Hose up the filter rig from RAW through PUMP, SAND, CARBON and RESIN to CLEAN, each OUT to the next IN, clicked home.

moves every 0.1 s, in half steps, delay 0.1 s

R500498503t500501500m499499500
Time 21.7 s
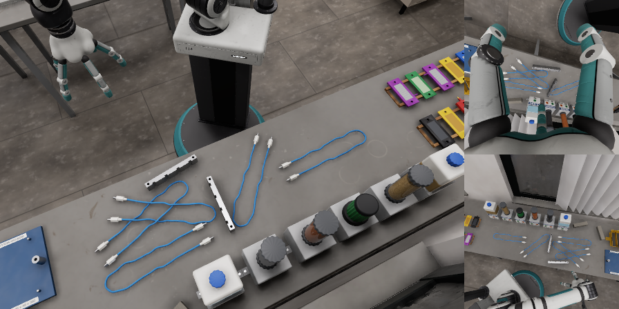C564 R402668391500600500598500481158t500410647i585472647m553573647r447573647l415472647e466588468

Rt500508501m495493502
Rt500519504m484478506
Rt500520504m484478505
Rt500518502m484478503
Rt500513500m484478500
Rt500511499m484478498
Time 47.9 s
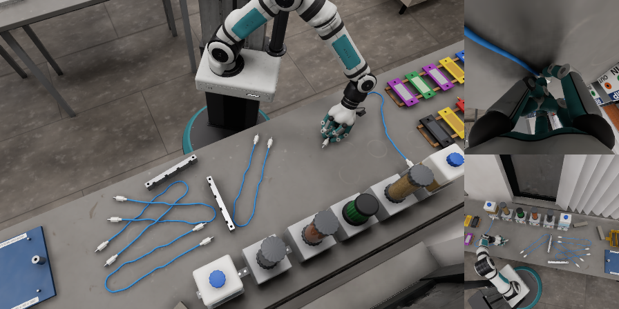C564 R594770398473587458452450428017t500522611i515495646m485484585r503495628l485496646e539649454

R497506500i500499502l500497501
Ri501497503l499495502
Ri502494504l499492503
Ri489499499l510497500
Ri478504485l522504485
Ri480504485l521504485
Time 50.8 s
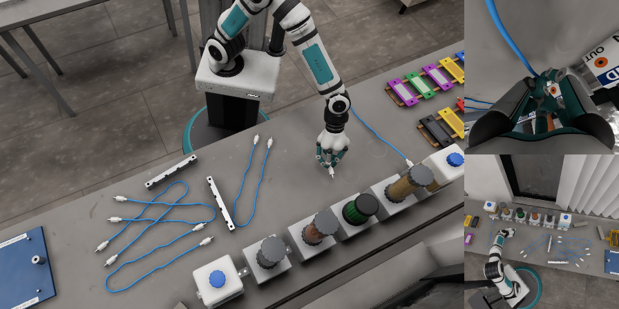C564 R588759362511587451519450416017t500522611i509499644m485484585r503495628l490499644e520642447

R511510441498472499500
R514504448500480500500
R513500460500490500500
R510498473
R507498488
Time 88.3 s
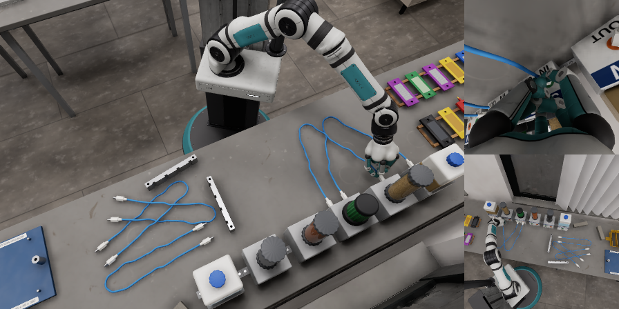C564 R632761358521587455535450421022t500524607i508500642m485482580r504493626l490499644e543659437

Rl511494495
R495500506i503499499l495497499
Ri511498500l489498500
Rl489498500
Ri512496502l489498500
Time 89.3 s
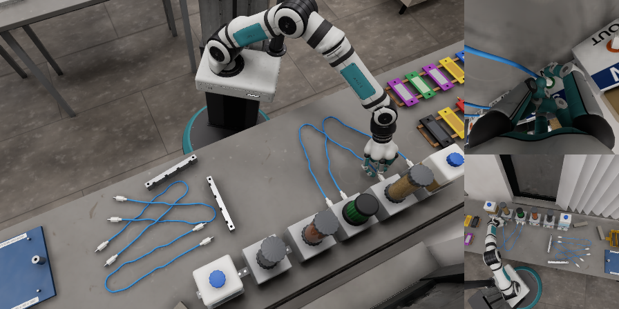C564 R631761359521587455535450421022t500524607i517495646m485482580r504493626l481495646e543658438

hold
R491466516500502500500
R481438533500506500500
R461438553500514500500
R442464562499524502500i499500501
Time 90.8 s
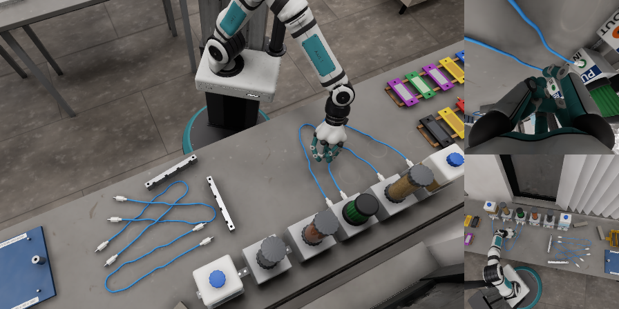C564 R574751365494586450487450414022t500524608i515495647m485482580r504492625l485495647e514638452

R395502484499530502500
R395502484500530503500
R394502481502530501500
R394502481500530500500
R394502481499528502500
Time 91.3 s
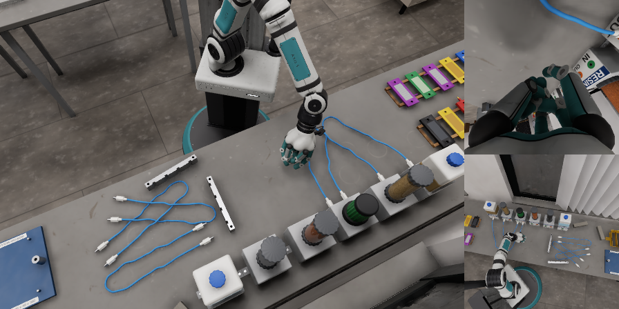C564 R548752361481587454466450420022t500524607i515495647m485482580r504493626l485495647e508637453

R393502483499528502500
R394502481500530500500
R394502481500530500500
R394502481499530502500
R394502481499528502500
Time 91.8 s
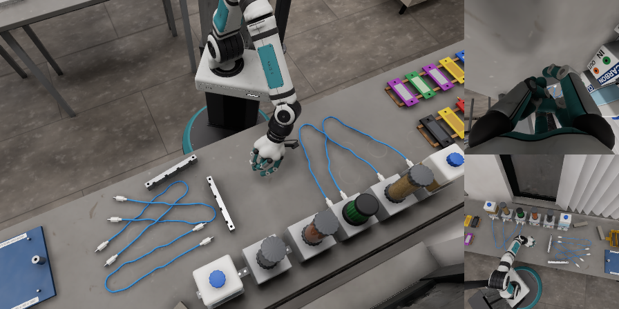C564 R519753355470587461446450432022t500524608i515495647m485482580r504492626l485495647e502636452

R394502481500528500500
R394502481500530500500
R394504481499530502500
R394504481499528502500
R394502481499528502500
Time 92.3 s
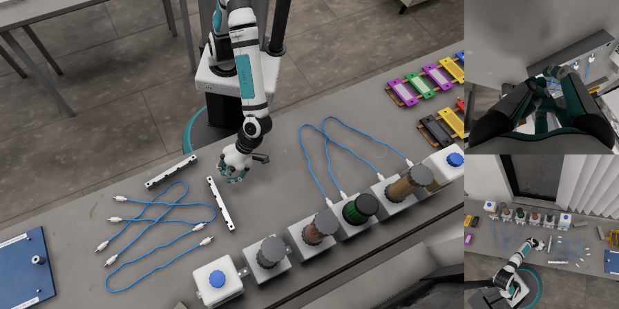C564 R487755350459587471428450451022t500524607i515495647m485482580r504493626l485495647e496637445

R393502480499530502500
R393502480500530500500
R394502481502528501500
R394502481500528503500
R395502480499528502500
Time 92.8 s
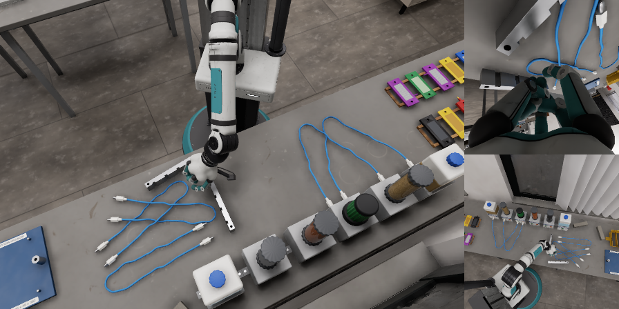C564 R458756344453587484418450472022t500524608i515495647m485482580r504492625l485495647e489641435

R394502481499528502500
R393500480499530502500
R393502480499530502500
R394502481500528500500
R399502482500526500500
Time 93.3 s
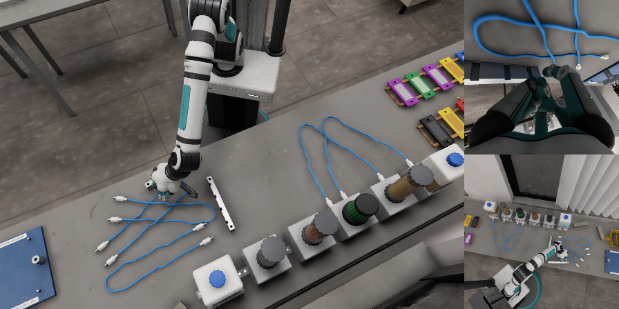C564 R429757338450587497413450496022t500524607i515495647m485482580r504493626l485495647e479649423

R403502483499526502500
R416502485499522502500
R431500489499518502500
R449500492499510502500
R465500494499504502500
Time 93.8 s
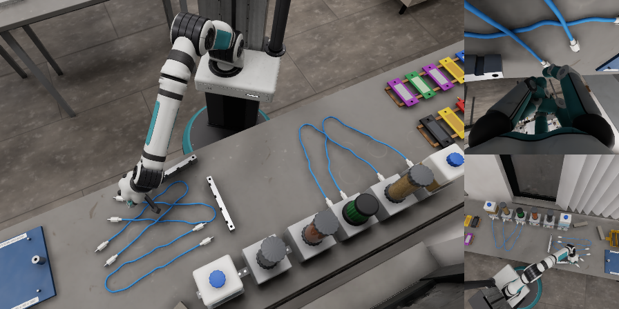C564 R408758335451587507414450513022t500524608i515495647m485482580r504492625l485495647e470657416

R482498497
R494498501500500500500
R500498503
hold
hold
hold
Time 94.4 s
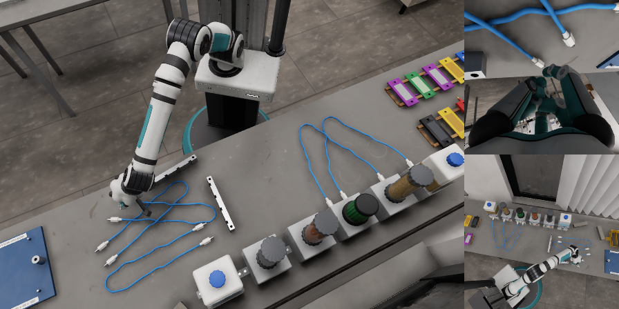C564 R403758334451587508415450515022t500524608i515495647m485482579r504492625l485495647e468659414

hold
hold
R502498501
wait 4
R496522505500498500500
R497546508500496500500
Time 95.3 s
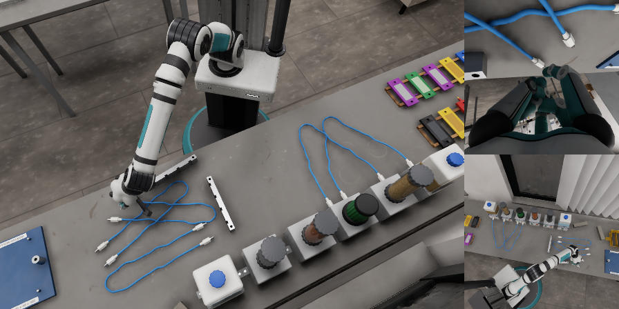C564 R404758333451587508415450514022t500524607i515495647m485482580r504493626l485495647e468659414

R497552508
R499542504500498500500
R499530502
R500520500
R500510503
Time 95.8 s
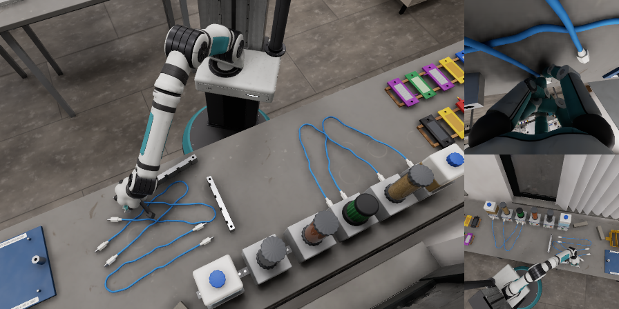C564 R403770334450586507414450512022t500524608i514497646m485481579r504492625l485496646e467663411

Ri502497500l500498501
Ri503494501l500495502
Ri504492501l499493502
R499506502i489498498l512498498
Ri479504487l522504485
Ri481505488l520505486
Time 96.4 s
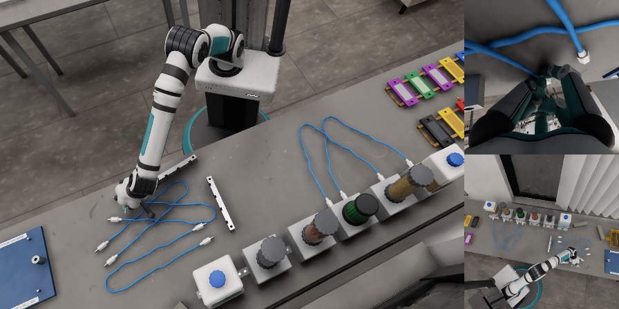C564 R403770334450586507414450512022t500524607i512496645m485482579r504493626l490497645e466663411

Ri487502491l514502489
Ri488499493l514499491
hold
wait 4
R509472504500498500500
R521446505500494500500
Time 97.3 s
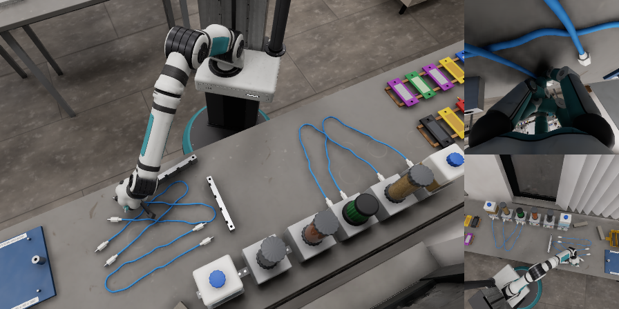C564 R403771334450587507414450512022t500524607i510499643m485482579r504492626l491499643e466663411

R533432509500482500500
R540436513500470500500
R545446516500466500500
R544458518500464500500
R542466517500464500500
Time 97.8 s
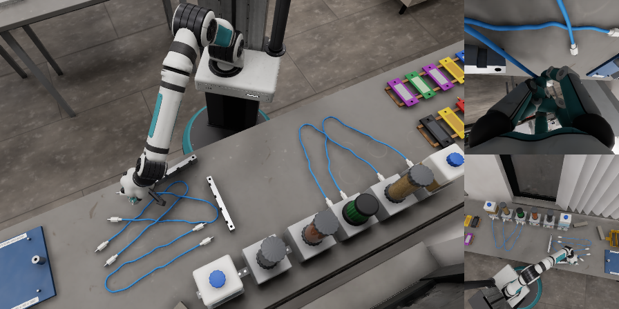C564 R412756336450586497414450496022t500525607i510498643m485482580r504493626l491498644e473651422

R544470518498464499500
R545470516501464498500
R545472516501464498500
R544474515500464500500
R541474515500464500500
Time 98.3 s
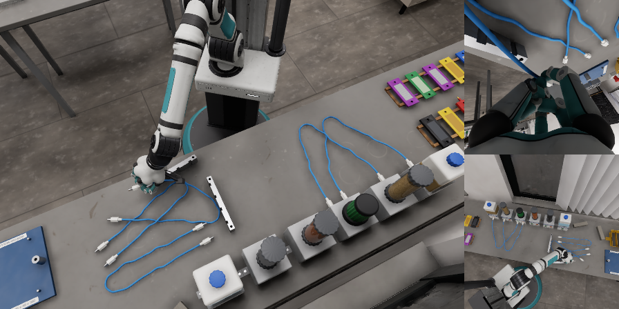C564 R425748340454587481420450466022t500525607i510498643m485482580r504493626l491498644e480642436

R542474514500464500500
R542476514500466497500
R542476514500466497500
R540476513500464500500
R539478511500464500500
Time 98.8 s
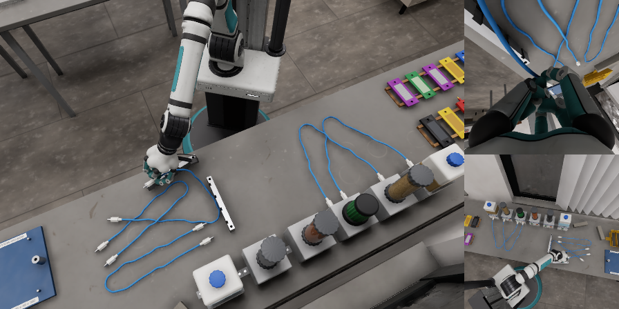C564 R437741343463586466436450442022t500524608i510498643m485481579r504492625l491498644e484636449

R537480510500464500500
R538482509500464500500
R540484507501464498500
R538486506501464498500
R539488504500462500500
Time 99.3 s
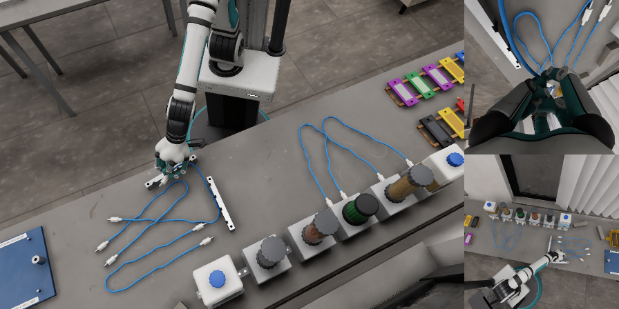C564 R448737345476586456459450424022t500525607i510498643m485482579r504493626l491498644e487634459

R540492503498462499500
R542492501498464499500
R551498498501464498500
R565502496501464498500
R579510491500470500500
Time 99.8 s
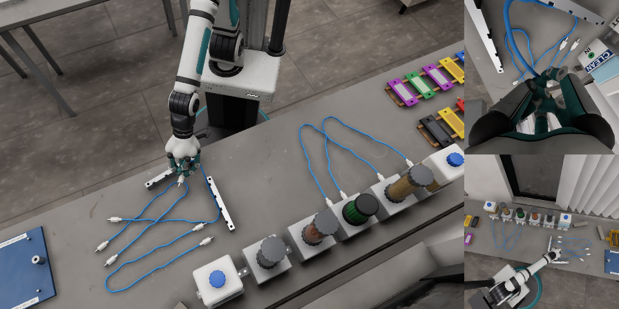C564 R461735345492586450486450415022t500525607i510498643m485482579r504493626l491498644e489633463

R587518487500474500500
R591526485500476500500
R588534483500476500500
R583542482500476497500
R583544479500476497500
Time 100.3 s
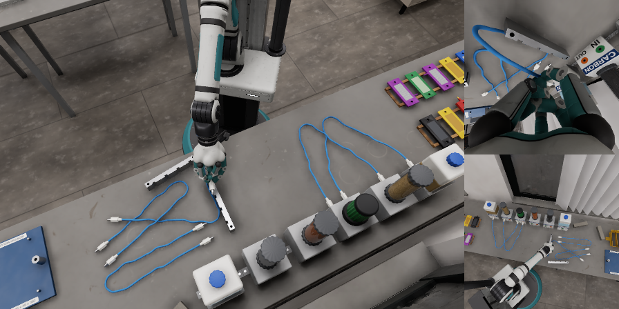C564 R484741341504587450509450414022t500524607i510497644m485481579r504492625l491498644e490634459

R582544476498476499500
R580546472500478500500
R576546464500478500500
R571544455498476499500
R556540442500478497500
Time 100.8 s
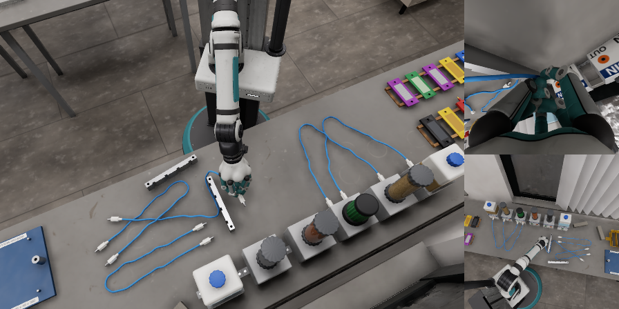C564 R507754333514587453527450417022t500524607i510495644m485481579r504492626l491499643e493638444

R539532427500482497500
R530518430498488499500
R526506442498494499500
R520498460
R513498472
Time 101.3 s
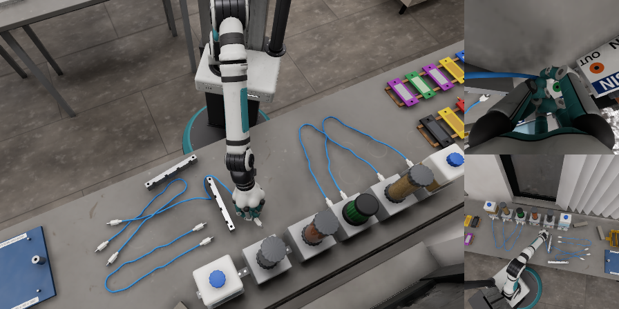C564 R519762314522587455538450422022t500525607i510495644m485482579r504493626l492499643e497648424

R505498486
hold
R499496502
hold
hold
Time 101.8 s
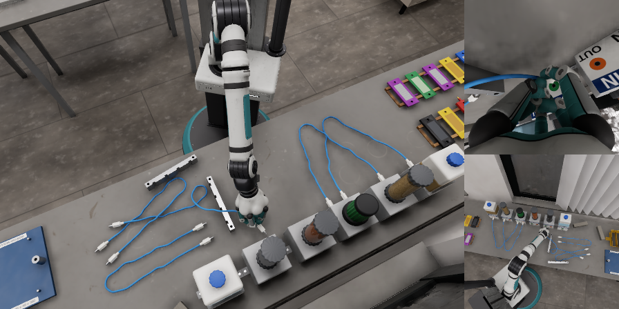C564 R520762311522587455538450422022t500525607i510495644m485482579r504493626l492499643e497649423

hold
hold
R498498503
hold
R498496503
hold
R498498503
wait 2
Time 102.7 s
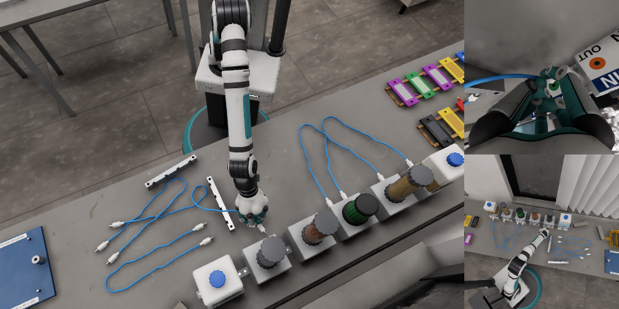C564 R520762311522586455538450422022t500525607i510495644m485481579r504493626l492499643e497648423

R497496498500506500500
R495494494500510500500
R495494494498512499500
R494494495497510500500
hold
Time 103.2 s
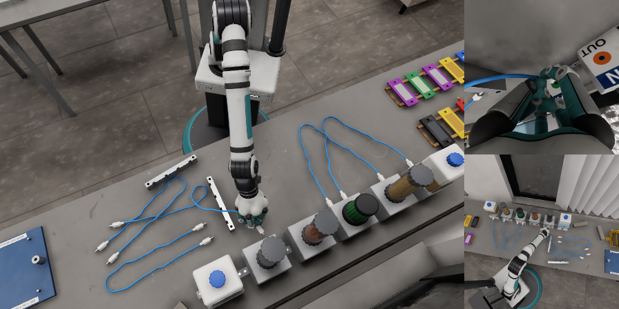C564 R519761310519586453532449420022t500525606i510495644m485481579r504493626l492499643e497649423

R499496502500502500500
hold
hold
hold
R502498501500506500500
R503498500498510499500
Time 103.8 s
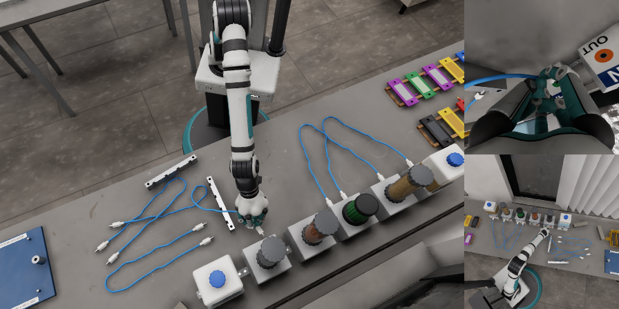C564 R519761310518586453531449419022t500525607i510495644m485481579r504492625l492499643e498649423

R504498498498508499500
R502498497
R502498494
R503498492
R506496492502498501500
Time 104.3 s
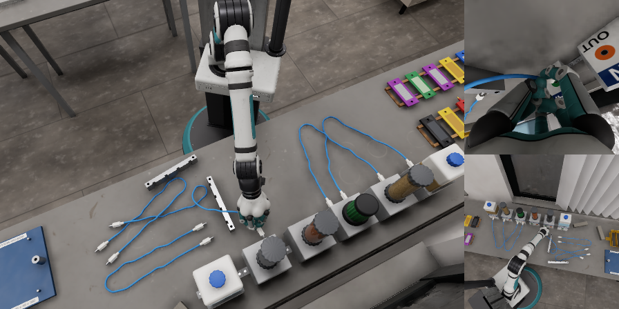C564 R520761308516586451527449418022t500525607i510495644m485481579r504492626l492499643e498649422

R510496493502496501500
R510494493500496500500
R510494490500496500500
R507496490
hold
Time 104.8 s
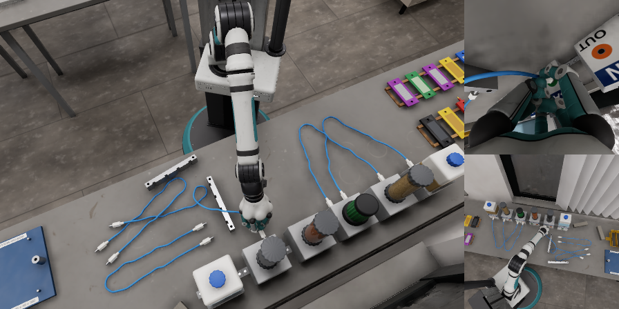C564 R522760306517587453529450418022t500525607i510492644m485481579r504493626l492496643e499651420

hold
hold
hold
R507494488
R511492478
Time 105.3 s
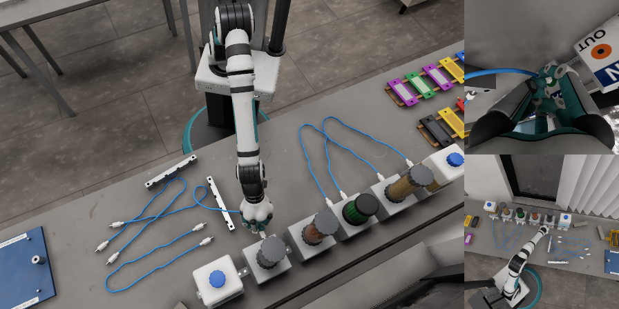C564 R523761306517587453530451418022t500525606i511491645m485481579r504493626l492494643e499651420

R515492474
R517488468
R519490464
R521492461
R519496467
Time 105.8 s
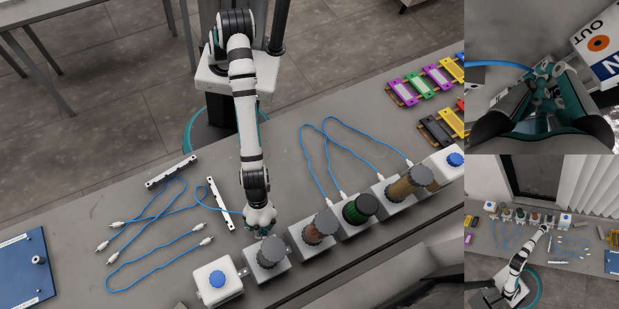C564 R525759301516588455530452418022t500524607i509481644m485481579r504492625l490482644e501654416

hold
hold
hold
hold
R505502494
R496506509
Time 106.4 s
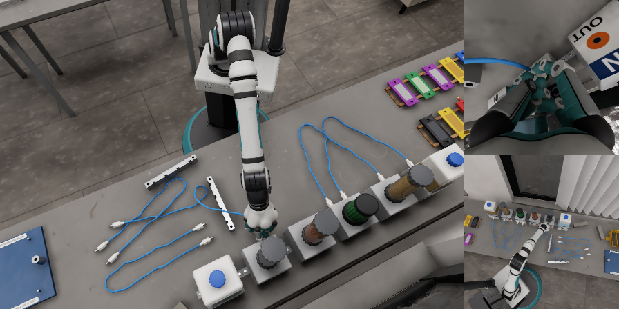C564 R525759301516588455530452418022t500524607i509480644m485481579r504492625l489481645e501654416

R490508520
R487510525l516511490
R490506520i488505493l515504491
Ri487500493l514498492
hold
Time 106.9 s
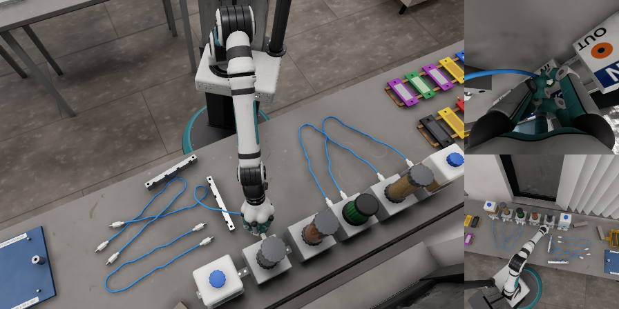C564 R524761304517587453530450419022t500525607i510497644m485481579r504492626l491498643e500651419

hold
Ri511497500l489497500
hold
Ri511497500l489497500
Ri506498501l493498502
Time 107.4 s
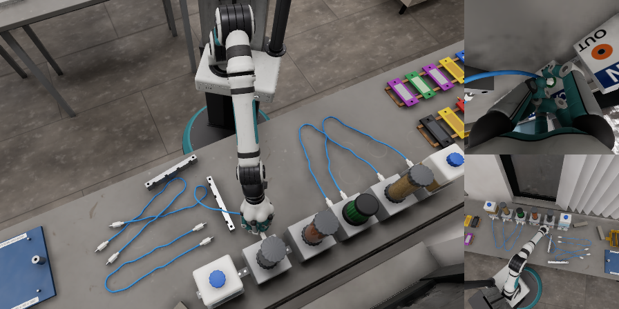C564 R523761305517587453530450419022t500525606i518494644m485481579r504492626l484495643e499651419

Ri499500502l500500503
Ri496501502l503501503
Ri495502502l504501502
Rl504501501
Rl502500500
